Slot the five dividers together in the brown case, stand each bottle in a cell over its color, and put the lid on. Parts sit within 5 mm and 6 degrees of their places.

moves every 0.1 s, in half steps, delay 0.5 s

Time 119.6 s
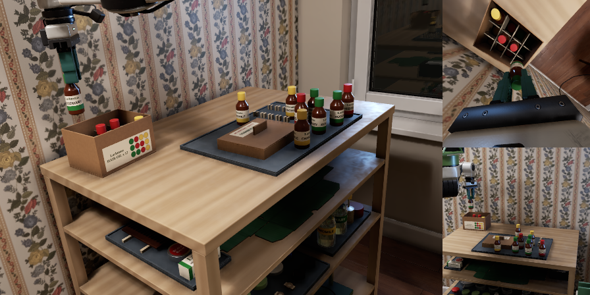C522 R406550488501600500513500401023e461497426

R500498500
hold
hold
R502516500
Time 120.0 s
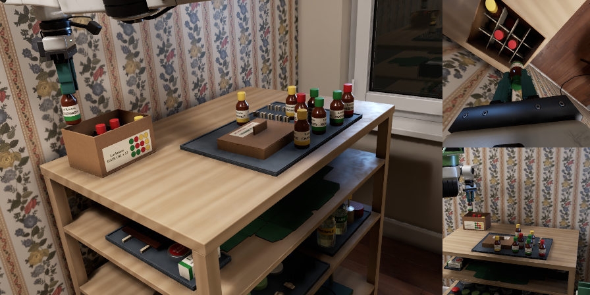C522 R404555488500600500512500401023e461500428

R502536500500498500500
R498548500
R496546499
R498542500
R500540500
R500548500
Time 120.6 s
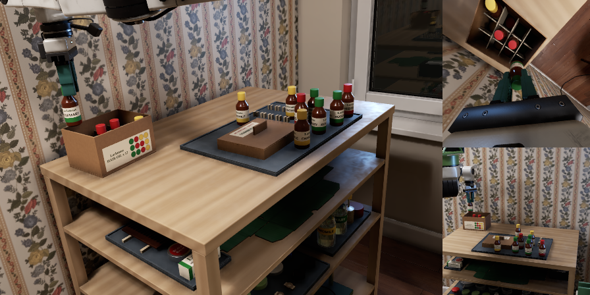C522 R405558488500600500513500401023e461500428

R500556500
R500556500
R500548500
R500536500
